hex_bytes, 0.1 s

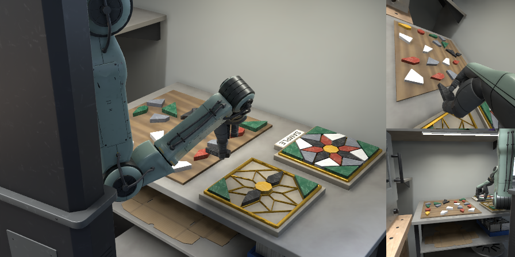R 85 734 1254, -1 100 1, -2 -1 100, 16, tips 20 32 148, 20 80 150, 8 54 76, -14 52 67. Base. Camera 821, 0 47 88, 100 -1 0

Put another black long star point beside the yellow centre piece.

74D75F8377F87F08F3FDD800800800800800800800800800800800800800800800
